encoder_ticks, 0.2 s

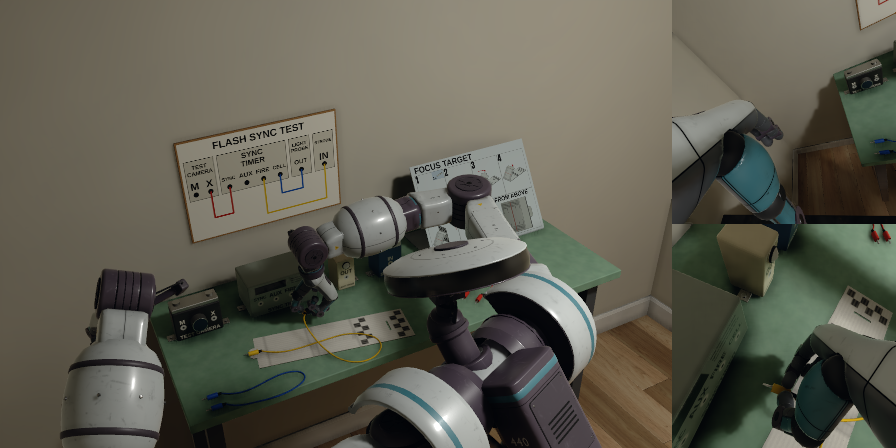R joints 131 43 -96 111 -95 93 8, 729 -131 38, 37 40 -84, -36 -77 -52, 0, tips 25 45 133, 28 70 134, 9 56 78. L joints 111 79 -35 120 85 -98 37, 592 424 325, 0 0 -100, -100 0 0, 119, tips 22 14 152, 30 -130 154, 6 -130 154. Torso joints 291. Base. Camera -387 816 1162, 62 -61 -50, -72 -69 -6
3537,2538,956,3309,973,3101,2140,0,25,45,133,28,70,134,9,56,78,3312,2949,1649,3418,3011,937,2464,119,22,14,152,30,-130,154,6,-130,154,291,0,0,2048

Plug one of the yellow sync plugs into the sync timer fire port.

3541,2535,942,3276,950,3088,2120,0,26,52,131,29,61,129,9,56,78,3308,2951,1648,3419,3011,941,2464,119,22,14,152,30,-130,154,6,-130,154,293,0,0,2048
